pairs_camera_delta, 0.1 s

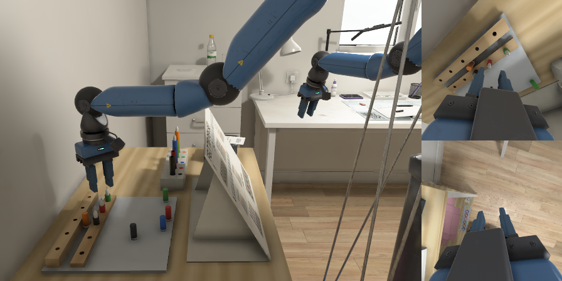R 375 -108 1405, -10 78 62, 90 -19 39, 34. L -291 115 944, 0 94 35, 74 -24 63, 34. Base. Camera 1345, 1 -94 -35

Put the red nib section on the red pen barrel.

R: position x=+0 y=+0 z=+0 | L: position x=-3 y=+11 z=-2 rotation rx=+0.0 ry=-3.1 rz=-0.7
